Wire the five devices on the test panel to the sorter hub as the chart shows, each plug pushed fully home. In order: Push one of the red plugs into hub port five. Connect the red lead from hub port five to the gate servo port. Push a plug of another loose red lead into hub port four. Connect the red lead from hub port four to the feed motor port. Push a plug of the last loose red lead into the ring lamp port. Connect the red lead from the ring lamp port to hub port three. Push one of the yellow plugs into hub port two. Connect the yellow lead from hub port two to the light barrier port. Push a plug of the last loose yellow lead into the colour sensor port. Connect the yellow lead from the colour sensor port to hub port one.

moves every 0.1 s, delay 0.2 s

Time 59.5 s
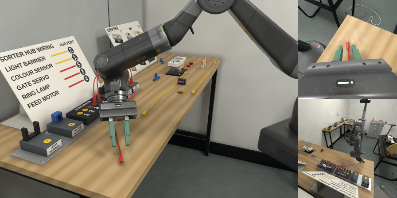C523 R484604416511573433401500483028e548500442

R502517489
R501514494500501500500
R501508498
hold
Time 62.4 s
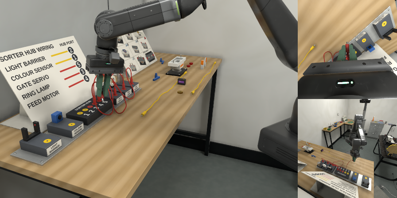C523 R464579458482598505414486450011e559486439

R475503547525491513500
R478509542525491513500
R482518532522492512500
R487525522518493510500
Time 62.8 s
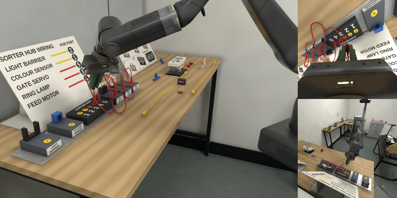C523 R453580479462586535424493436011e556489442

R492529512513494508500
R496528504508496505500
R500522501
R501514500501499501500
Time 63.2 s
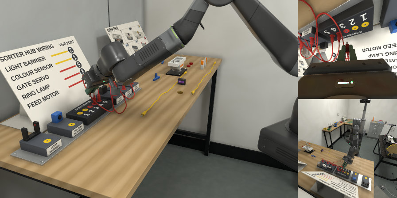C523 R448590488449570550430500428011e551495446

R502507499
hold
hold
hold
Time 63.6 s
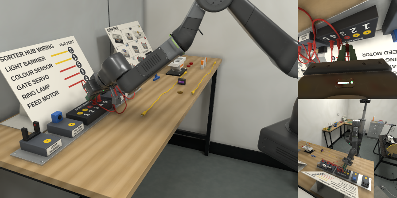C523 R447596488447568551431500428011e549499447

R501503500
R501506500500500501500
R501507500
R502506500
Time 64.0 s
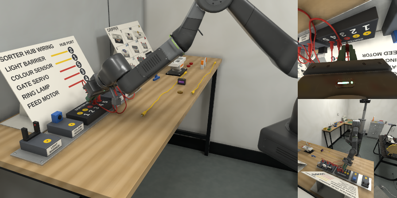C523 R447597488447568550431500428011e549499447

R502506499
R501507499
R502508500
R502509500
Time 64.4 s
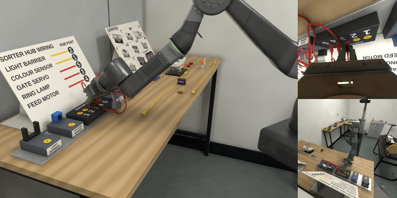C523 R447600488447568551431500428011e548501448

R501511500
R501512500
R501509500
hold
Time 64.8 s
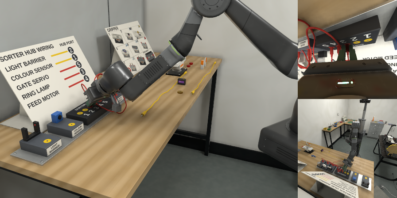C523 R447602488446567551431500428011e547503448

hold
R502506500
R502503500499500499514
R502502500499500499507
hold
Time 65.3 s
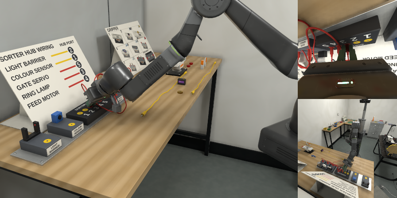C523 R447602488446567551431500428011e546503448

hold
hold
R503496499
R506491496
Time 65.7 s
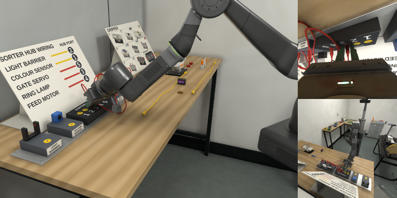C523 R447602488447567551431500428018e546503448

R511483491499500500500
R515475487498501500510
R518468485496503499500
R519464486492505498500
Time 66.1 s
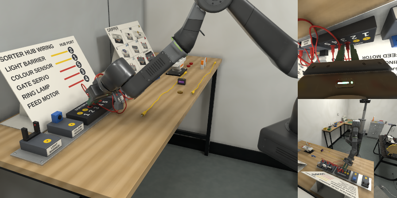C523 R450598485447568550431499428018e549499447

R521465492487508497500
R522470498482511496500
R526479504478513495500
R530488508476515494500
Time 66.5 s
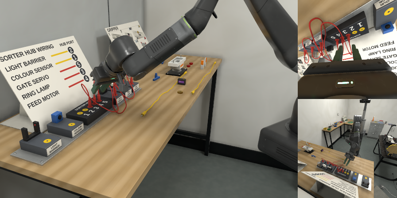C523 R458584481453576544425491435028e558487443

R534495511475515494500
R537499513474515494500
R539500514474515494500
R540500514475515494500
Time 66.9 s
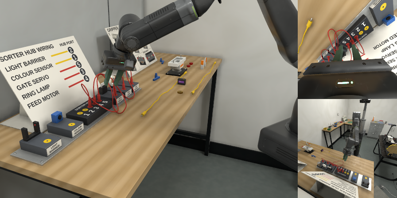C523 R471579484466591523412478458028e566479446

R540500513475515494500
R539500514475515494500
R536502513475515494500
R533505512474515495500
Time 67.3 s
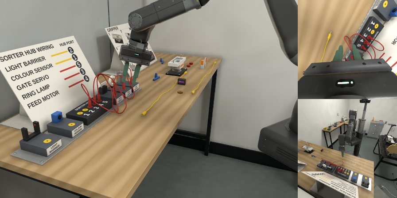C523 R487580490475597495404475487028e572475456

R527512509474515495500
R521519506475515494500
R513528502476514494500
R507534499478513495500
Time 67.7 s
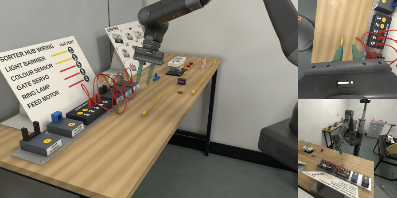C523 R499583494477591465403482517028e575476468

R504535498482511496500
R503530499486508497500
R502522499491505499500
R502516500496503500500
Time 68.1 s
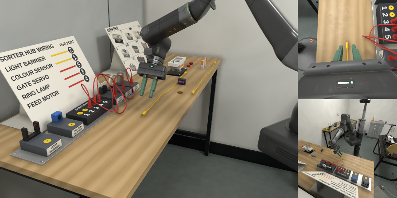C523 R502597494475579444407497537028e570486480

R502508499499501500500
hold
hold
hold
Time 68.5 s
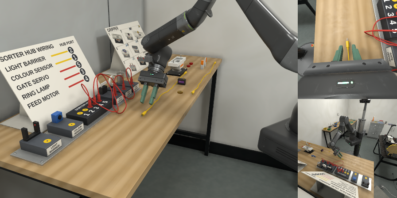C523 R502603493473575440409500541028e567492484

R499504495
R496510490
R495515487
R496517489
R499514493
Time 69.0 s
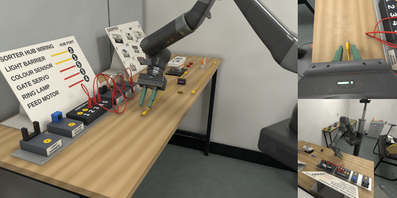C523 R500607491473576440409500540028e565493484

R500509498
R501503500
hold
hold
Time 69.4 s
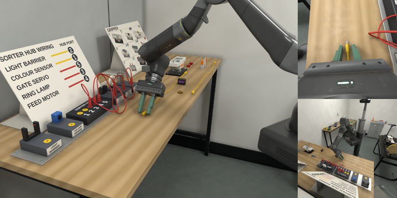C523 R499612488473576440409500540028e562496483

R501499499500500500472
hold
hold
hold
hold
